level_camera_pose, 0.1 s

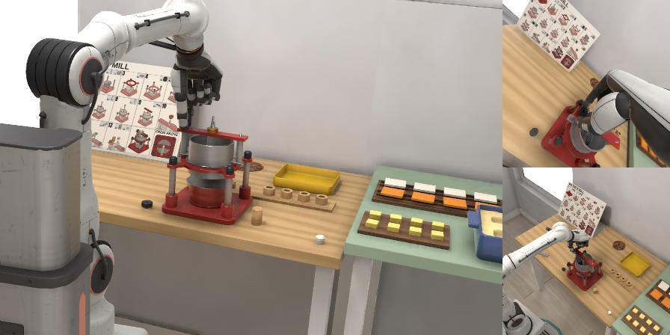R -131 377 1556, 1 100 0, 16 0 99, 14, tips 21 41 177, 22 89 178, 9 64 98, -14 58 89, -31 58 79. Base. Camera 596, 2 30 95, 100 -8 0
R467594639501600500516500599014t500500500i500500500m500500500r500500500l500500500 B500500500

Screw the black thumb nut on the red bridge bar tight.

R467594639501600500516500599015t491501500i509500500m500500499
